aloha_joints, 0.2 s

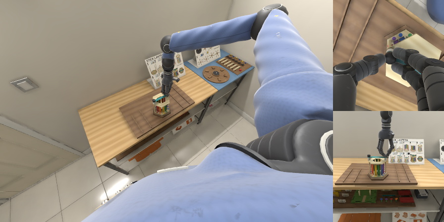R joints 94 43 -110 105 -73 -3 18, 735 -261 213, 1 0 -100, -68 73 -1, 11, tips 0 -17 177, 15 17 178, -15 16 178. Torso joints 864. Base. Head -20 55. Camera 125 -31 888, 53 -19 -82, -34 -94 0
[1.634, 0.758, -1.917, 1.830, -1.266, -0.045, 0.311, 0.07, 0.000, -0.017, 0.177, 0.015, 0.017, 0.178, -0.015, 0.016, 0.178, 0.864, 0.000, 0.000, 0.000, -0.346, 0.962]

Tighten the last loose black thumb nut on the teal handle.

[1.604, 0.766, -1.874, 1.830, -1.295, -0.060, 0.715, 0.00, 0.000, -0.012, 0.175, 0.015, 0.015, 0.177, -0.015, 0.014, 0.177, 0.863, 0.000, 0.000, 0.000, -0.344, 0.961]
